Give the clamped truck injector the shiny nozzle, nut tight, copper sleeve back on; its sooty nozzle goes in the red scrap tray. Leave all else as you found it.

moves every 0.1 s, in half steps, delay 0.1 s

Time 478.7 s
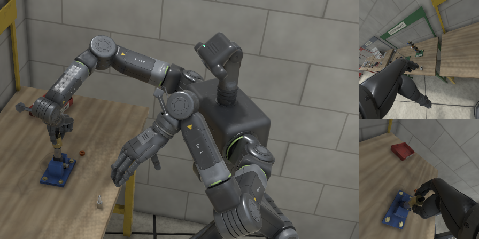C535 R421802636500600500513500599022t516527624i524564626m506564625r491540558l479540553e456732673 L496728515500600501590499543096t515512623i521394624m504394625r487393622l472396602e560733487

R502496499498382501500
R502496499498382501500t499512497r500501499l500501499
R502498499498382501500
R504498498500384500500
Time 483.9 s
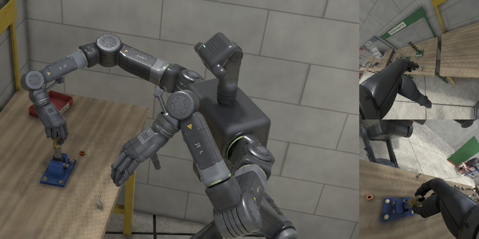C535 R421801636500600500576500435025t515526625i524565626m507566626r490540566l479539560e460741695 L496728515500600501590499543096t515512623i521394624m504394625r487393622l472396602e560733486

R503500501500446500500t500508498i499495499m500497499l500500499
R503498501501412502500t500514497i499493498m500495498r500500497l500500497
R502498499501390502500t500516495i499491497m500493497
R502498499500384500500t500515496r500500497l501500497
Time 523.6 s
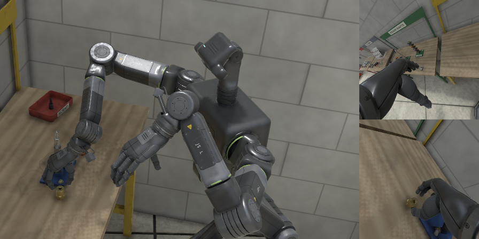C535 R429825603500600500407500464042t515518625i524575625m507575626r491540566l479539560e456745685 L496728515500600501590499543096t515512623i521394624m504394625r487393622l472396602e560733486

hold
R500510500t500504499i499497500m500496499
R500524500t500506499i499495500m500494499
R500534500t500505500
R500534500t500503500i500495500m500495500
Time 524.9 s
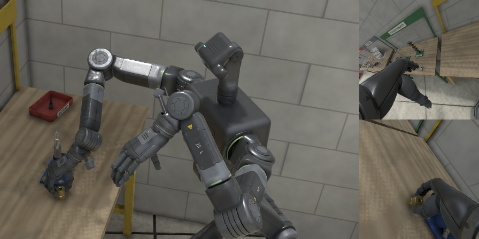C535 R429833603500600500407500464024t515526624i524565625m507565625r490540565l479539559e455750684 L496728515500600501590499543096t515512623i521394624m504394625r487393622l472396602e560733486

Ri499493499m500493498r500500497l501500497
Ri499493498r500500497
Rl500500498
R501490502r500500497l500500498
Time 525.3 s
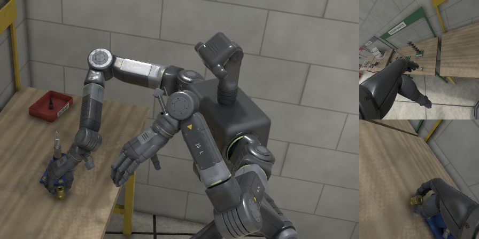C535 R429833603500600500407500464022t515527624i524565625m507565625r490540561l479539556e455750683 L496728515500600501590499543096t515512623i521394624m504394625r487393622l472396602e560733486

R501472502
R499442512500498500500r500501497l500501498
R496410527500494500500
R491390543500488500500
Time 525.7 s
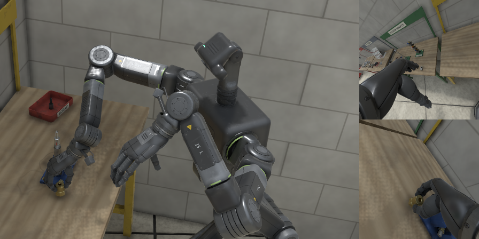C535 R429827604500600500407500463022t515528624i524565625m507565625r491541558l479540553e455748685 L496728515500600501590499543096t515512623i521394624m504394625r487393622l472396602e560733486

R490384553500484500500m499493497r499501498l500501498e539444577
R487386561500482500500e546450582
R487388564500480500500
R487392568500480500500r500502499l500501499
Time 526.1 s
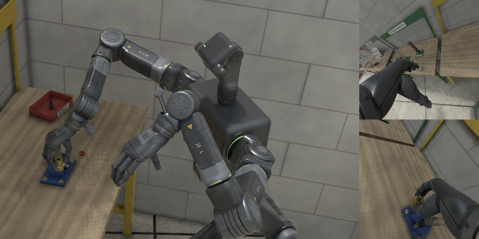C535 R426806614500600500411500454022t515527624i523565625m506565625r490541556l478541551e462738699 L497728515500600501590499543096t515512623i521394624m504394625r487393622l472396602e560733486

R485394569500480500500
R485404569500482500500
R487416564500482500500
R490442558500484500500
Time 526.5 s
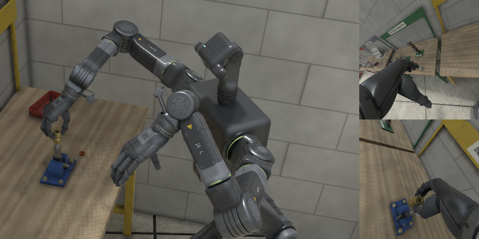C535 R423787627500600500418500443022t515527624i523565625m506565625r490543556l478542550e472736714 L496728515500600501590499543096t515512623i521394624m504394625r487393622l472396602e560733486

R492470548500486500500
R494494535502492499500
R496504518
hold
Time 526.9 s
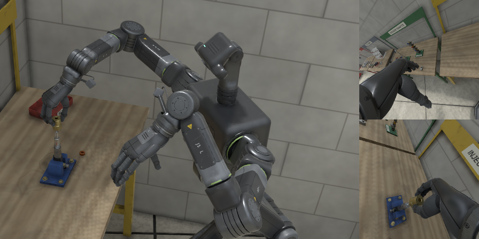C535 R421782636500600500422500437022t515527624i523565625m506565625r490543556l478542550e477738720 L496728516500600501590499543096t515512623i521394624m504394625r487393622l472396602e560733486

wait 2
R502498499
hold
R502498499
hold
R504498498
R503498496
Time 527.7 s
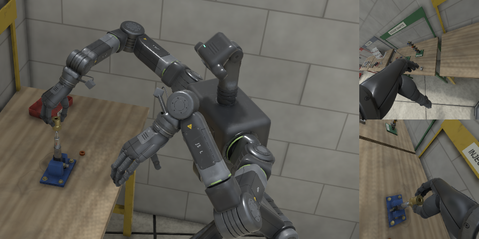C535 R421782636500600500422500437022t515527624i523565625m506565625r490543556l478542550e477738721 L496728515500600501590499543096t515512623i521394624m504394625r487393622l472396602e560733486

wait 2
R503496501
hold
R503498501
R502512499500498500500
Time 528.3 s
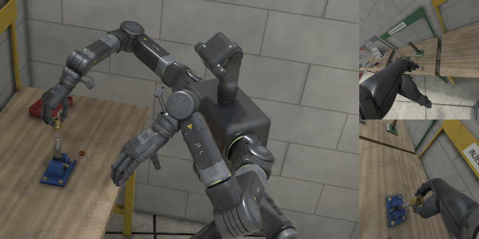C535 R421782636500600500422500437022t515527624i523565625m506565625r490543556l478542550e477738720 L496728515500600501590499543096t515512623i521394624m504394625r487393622l472396602e560733486

R502528499500496500500
R503542501500494500500e502506504
R503546501500494500500
R503542501500494500500
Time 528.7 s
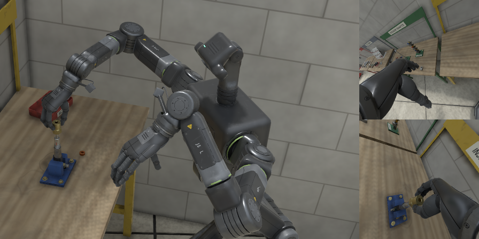C535 R421787636500600500424500435022t515527624i523565625m506565625r490543556l478542550e477740721 L496728515500600501590499543096t515512623i521394624m504394625r487393622l472396602e560733486

R502536499501492502500
R502530499499492503500
R502526499498492501500
R503524501500494500500
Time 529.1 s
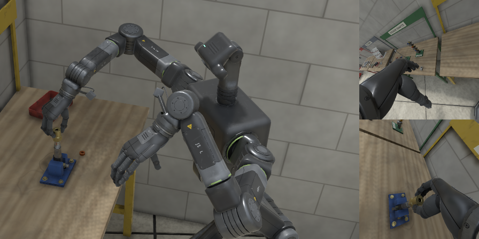C535 R421795636500600500427500432022t515527624i523565625m506565625r490543556l478542550e477741721 L496728515500600501590499543096t515512623i521394624m504394625r487393622l472396602e560733486

R503522501500496500500
R503520501
R502514499
R502508499
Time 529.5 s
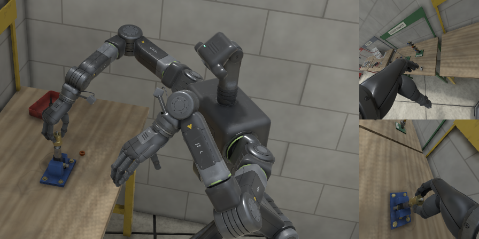C535 R421800636500600500429500430022t515527624i523565625m506565625r490543556l478542550e477743721 L496728515500600501590499543096t515512623i521394624m504394625r487393622l472396602e560733486

hold
hold
R502498499500516500500
R502500499500536500500
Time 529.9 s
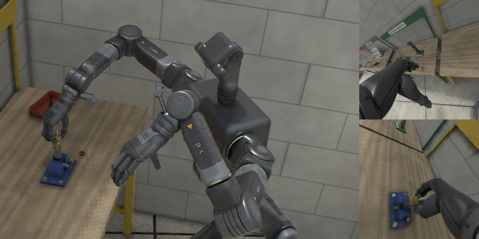C535 R421801636500600500429500430022t515527624i523564625m506564625r490543556l478542550e477743721 L496728516500600501590500543096t515512623i521394624m504394625r487393622l472396602e560733486

R502500499502564499500e483504484
R502500499500588500500
R502500499500606500500
R502500499500618500500
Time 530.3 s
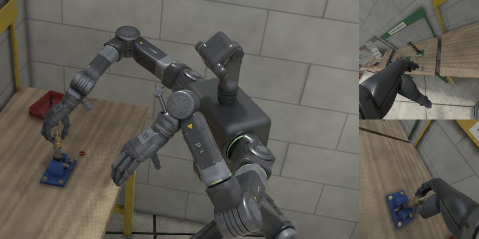C535 R421801636500600500409500459022t514528624i523564625m506565625r490543556l478542550e474743718 L497728516500600501590500543096t515512623i521394624m504394625r487393622l472396602e561732486

R502498499500624500500
R502500499500628500500e439474390
R502500499502628499500
R502498499502626499500e454482389
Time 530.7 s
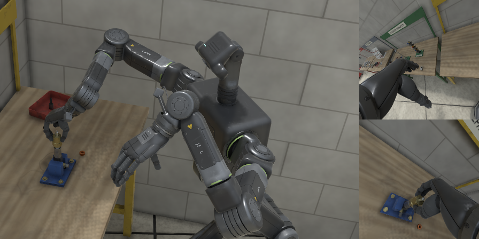C535 R421801636500600499407501536022t514528624i523564625m506565625r490543556l478542550e464740703 L496728515500600501590500543096t515512623i521394624m504394625r487393622l472396602e561733486

R504500498502626499500e466468391
R503500501502626499500e478458396
R503498501502628499500e485466404
R503498501501626497500e488488422
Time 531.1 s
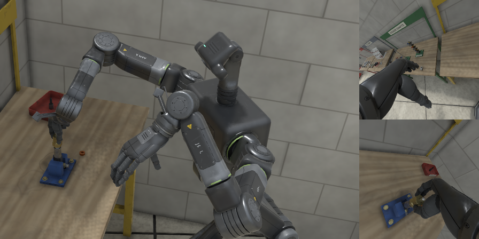C535 R421801636499600499464500593022t514528624i523564625m506565625r490543556l478542550e457734683 L496728515500600501590500543096t515512623i521394624m504394625r487393622l472396602e560733487

R504498498499626498500
R502498499498626501500
R504498498500626500500
R502498499500626500500
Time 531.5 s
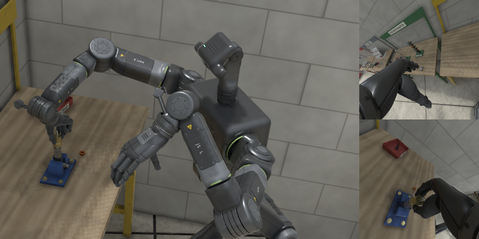C535 R421801636500600500545500589022t515528624i524565625m506565625r490543556l478542550e455734672 L496728515500600501590499543096t515512623i521394624m504394625r487393622l472396602e560733486

R502498499500626500500e498522513
R503498501498626501500
R503498501498624501500
R503498501498624501500
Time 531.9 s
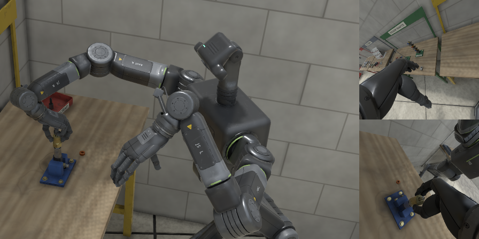C535 R421801636500600501596500527022t515528624i524565625m506565625r490543556l478542550e454739674 L496728515500600501590499543096t515512623i521394624m504394625r487393622l472396602e560733486

R502498499498626501500
R502498499500626500500
R504498498499598498500
R504498498497552499500
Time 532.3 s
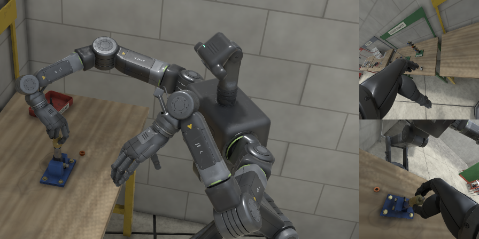C535 R421801636500600501580501440022t515528624i524565625m506565625r490543556l478542550e459741694 L496728516500600501590499543096t515512623i521394624m504394625r487393622l472396602e560733486

hold
hold
hold
R502496499500500500500
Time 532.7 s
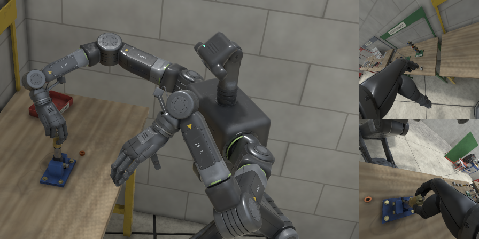C535 R421801636500600499571500430022t515527624i524564625m506564625r490543556l478542550e460741696 L496728516500600501590499543096t515512623i521394624m504394625r487393622l472396602e560733486

hold
hold
hold
R502496499500500500500
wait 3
R502498499501476502500t502512497
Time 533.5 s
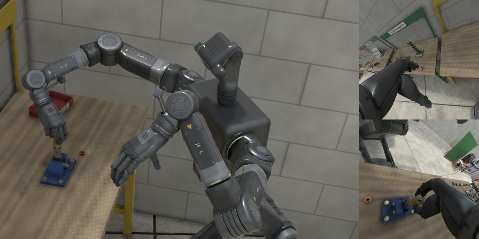C535 R421801636500600499571499429022t515527624i524564625m506564625r490543556l478542550e460741696 L496728515500600501590499543096t515512623i521394624m504394625r487393622l472396602e560733487

R502498499501450502500t501506499i499497500m500497499
R502498499501416502500t499500500i500501500m500501500
R503500501500394500500t498499500
R503500501502380499500t498498500i500501500m500502500
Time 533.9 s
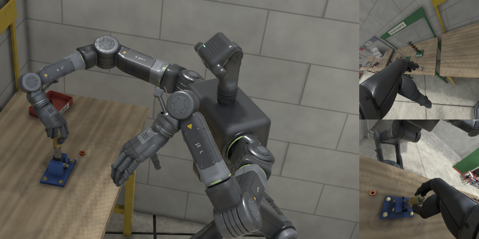C535 R421801636499600500588500452023t517527624i524566625m506565625r490543556l478542550e457741689 L496728515500600501590499543096t515512623i521394624m504394625r487393622l472396602e560733487

R503498501502376499500e483490414
R503496501503376501500t500499500m500501500
R503496501501376502500i500500499
R503498501501376502500e504464469
